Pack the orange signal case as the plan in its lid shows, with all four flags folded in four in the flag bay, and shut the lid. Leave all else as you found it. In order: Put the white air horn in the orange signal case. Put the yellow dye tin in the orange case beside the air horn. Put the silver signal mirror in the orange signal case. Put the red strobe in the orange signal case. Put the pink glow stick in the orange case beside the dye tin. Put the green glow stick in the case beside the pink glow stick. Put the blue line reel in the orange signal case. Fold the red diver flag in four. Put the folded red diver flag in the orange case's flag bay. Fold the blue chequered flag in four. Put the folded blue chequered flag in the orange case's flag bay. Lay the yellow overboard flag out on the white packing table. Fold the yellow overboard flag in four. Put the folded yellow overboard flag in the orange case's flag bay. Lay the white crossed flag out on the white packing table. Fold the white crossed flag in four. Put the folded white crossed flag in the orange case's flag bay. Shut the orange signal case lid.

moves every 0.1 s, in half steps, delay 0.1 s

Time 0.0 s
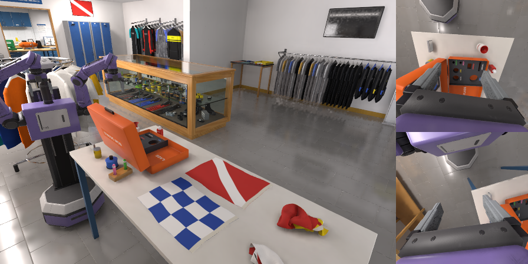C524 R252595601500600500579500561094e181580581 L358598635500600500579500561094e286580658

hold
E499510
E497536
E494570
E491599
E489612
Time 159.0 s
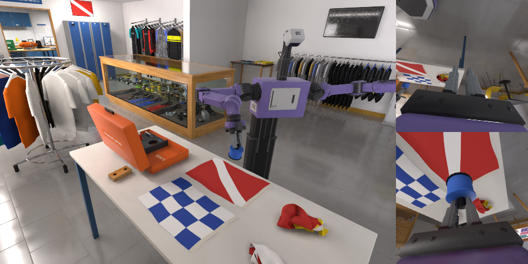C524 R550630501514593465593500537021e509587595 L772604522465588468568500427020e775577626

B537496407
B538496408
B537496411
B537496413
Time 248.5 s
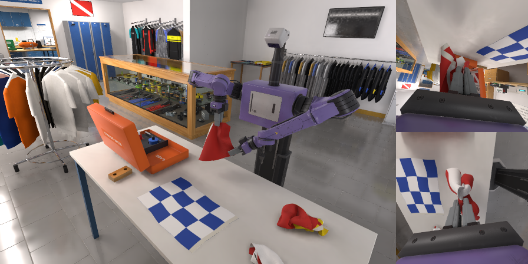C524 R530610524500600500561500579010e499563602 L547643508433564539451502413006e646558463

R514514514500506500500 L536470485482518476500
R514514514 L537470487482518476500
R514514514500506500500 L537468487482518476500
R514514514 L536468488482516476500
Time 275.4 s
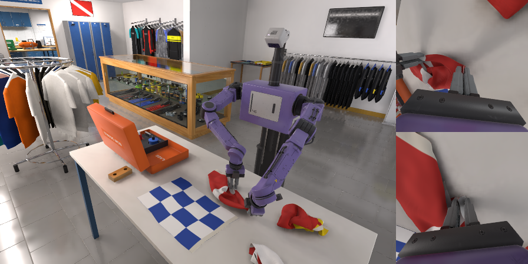C524 R553690496500600499600500498016e518604566 L563681443497587550499550413006e615592469

R494500500
R496500501501502501495
hold
hold
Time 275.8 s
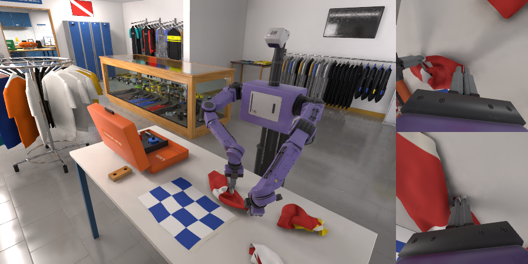C524 R552690496500600500600500498003e518604567 L563681443497587550499550413006e615592469

R500500500500500500500
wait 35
R499496501500498500500 L500496500
R500492503500496500500 L501492501500496500500
R497482506500494500500e491496505 L500484503501494501500
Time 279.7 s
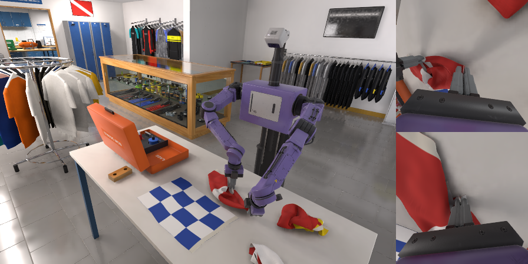C524 R552690496500600500600500497003e518604566 L563681443497587550499550413006e615592469

R497474508500490500500 L503476506503490503500
R496464510500486500500 L503468509503486503500
R497456511500484500500 L504462510504484504500
R494448514500482500500 L505456514504482504500
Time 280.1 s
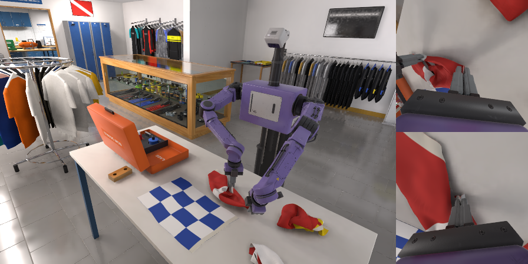C524 R551687497500600500600500502003e516602568 L564678444494586551502551414006e617587468

R493444518500482500500e474470519 L505452517504482504500
R488436525500480500500e468470528 L505444526504482504500
R485428531500480500500 L505436534504482504500
R481418538500480500500 L505426545507484504500
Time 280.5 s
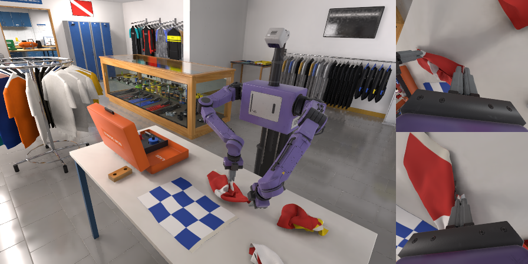C524 R550678499500600500599500511003e512598570 L564671446488585551509552415006e622577466

R478412543500480500500 L506420552507484504500
R476410548503480500500e461450549 L507418557508484503500
R475408549503480500500 L509416558508482503500
R475406549503480500500 L509416558508482503500
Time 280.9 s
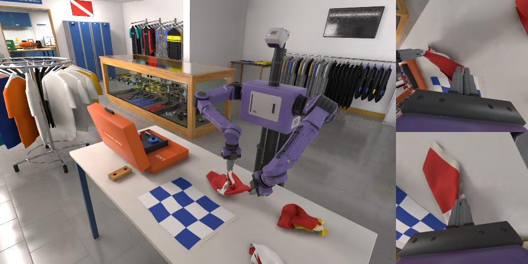C524 R547665506500600499598500522003e506590577 L565659453481583552516555418006e628563466

R473406548500480500500 L509416558508482503500
R473406548500480500500e473452553 L509416558507484502500
R473406548500480500500e476456556 L507414560507484502500e546428534
R475406549503480500500e479458556 L506412561507484502500e546430539
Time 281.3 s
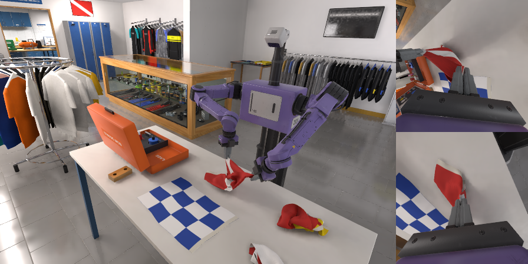C524 R543651513500600499595500532003e501582585 L567647462474581553523559422006e637551468

R473404548503480500500e482454556 L503410561506484503500
R473406548503480500500e486454555 L503408561506484503500
R473404548501482501500e489454555 L500406561506484503500
R473406548501482501500e490458556 L500404561504484502500
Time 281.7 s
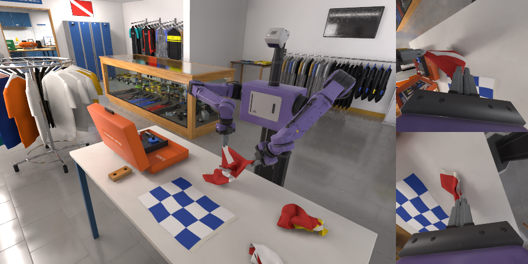C524 R539636520500600500591500542003e498575594 L567633471469579553528561426006e644540474

R473404548500482500500 L499404562504484502500
R473406548501482499500 L499404562504486502500
R472404546500482500500 L499404562504486502500
R473404548501482501500e502460554 L499402562503486503500
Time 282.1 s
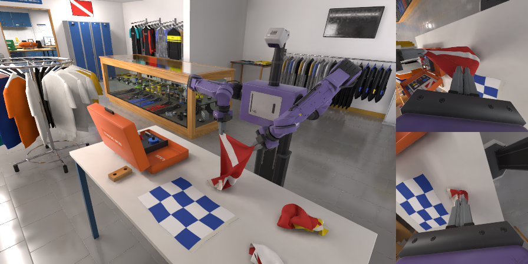C524 R535622527500600499586500550003e497569603 L567618481463577552534563430006e652531482

R472404546501482501500e503464552 L499402562503484503500
R473404548503482500500e506466550 L499402562503484503500e560472551
R472404546503482500500e507466548 L499404562504484502500e583510509
R475412543501484501500 L499410557504486502500e593540472
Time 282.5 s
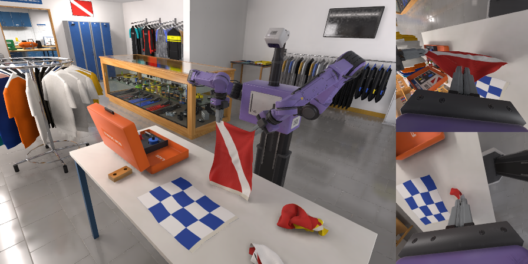C524 R531607535500600499581500558003e498563612 L567604491458576550538564434006e660524492

R479422536501486501500 L500420547504488502500e587554455
R484440527501488501500 L501436533503490503500e563546462
R487456518 L501454521501492501500e540534473
R490476513 L498472513
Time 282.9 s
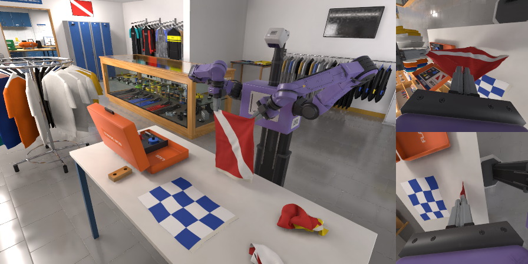C524 R528594541500600499576500565003e499558618 L568591500454575548542566438006e673530487

hold
L499494499500498500500
hold
hold
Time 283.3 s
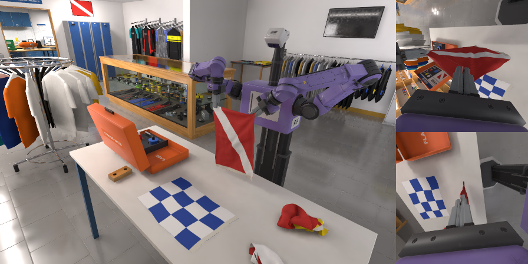C524 R527591542500600500575500566003e500557619 L567588502453574548543566439006e675532486

hold
R499500501
hold
hold
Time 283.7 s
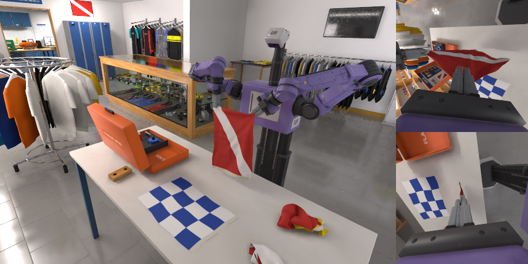C524 R527591542500600500575500566003e500557619 L567588502453574548543567439006e675532485

hold
hold
hold
hold
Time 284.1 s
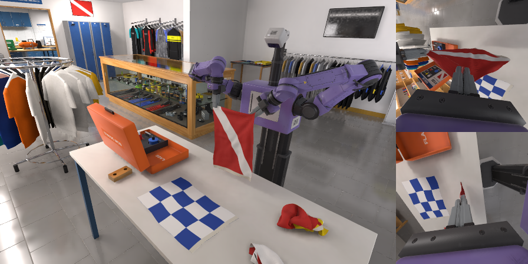C524 R527590542500600500575500566003e500557619 L567588502453574548543567439006e675532485

hold
hold
hold
hold
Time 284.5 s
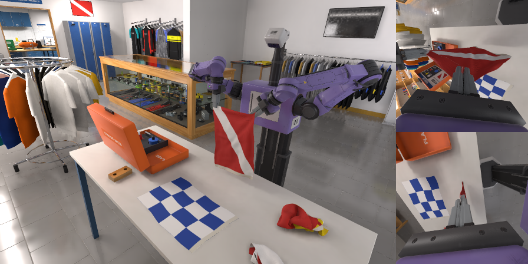C524 R527590542500600500575500566003e500557619 L567588502453574548543567439006e675532485

hold
hold
hold
hold
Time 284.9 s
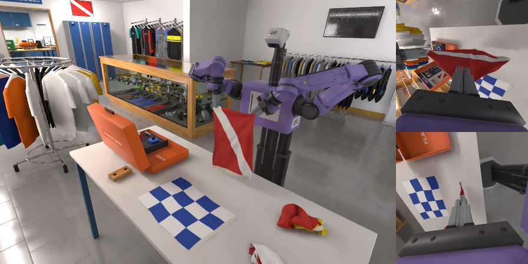C524 R527590542500600500575500566003e500557619 L567588502453574548543567439006e675532485

hold
hold
hold
hold
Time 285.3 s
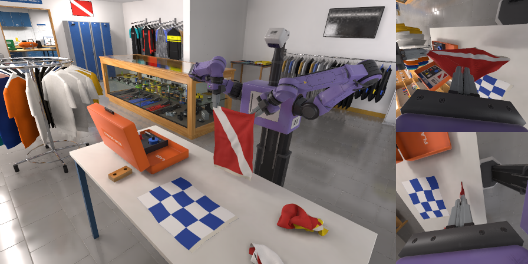C524 R527590542500600500575500566003e500557619 L567588502453574548543567439006e675532485

hold
hold
hold
hold
